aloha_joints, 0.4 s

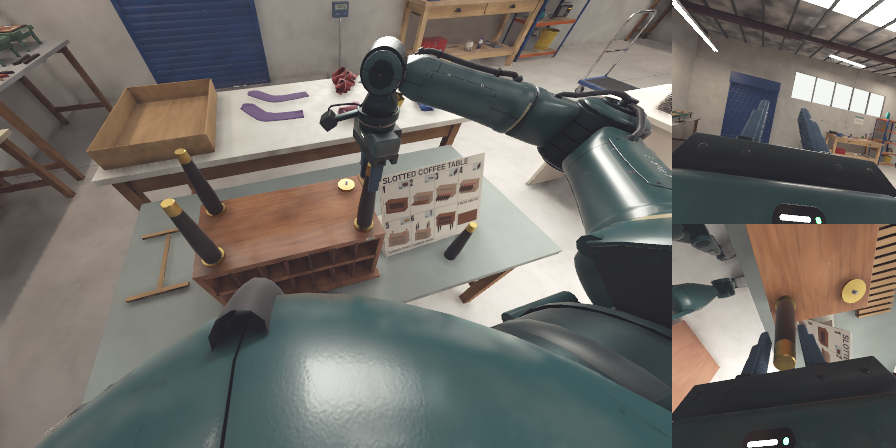R joints 81 47 -74 106 88 -102 -30, 443 -202 419, -2 -1 -100, 100 -2 -2, 38. L joints 75 68 -54 128 -9 -50 85, 521 260 782, 89 -9 46, -10 -100 0, 42. Torso joints 487. Base. Head -17 52. Camera 101 -22 747, 59 -18 -79, -29 -96 0
[1.305, 1.186, -0.942, 2.234, -0.163, -0.868, 1.481, 0.38, 1.416, 0.813, -1.294, 1.849, 1.528, -1.772, -0.531, 0.35, 0.487, 0.000, 0.000, 0.000, -0.296, 0.909]

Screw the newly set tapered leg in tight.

[1.305, 1.185, -0.942, 2.234, -0.162, -0.869, 1.481, 0.38, 1.430, 0.825, -1.282, 1.858, 1.536, -1.784, -0.533, 0.35, 0.487, 0.000, 0.000, 0.000, -0.297, 0.908]
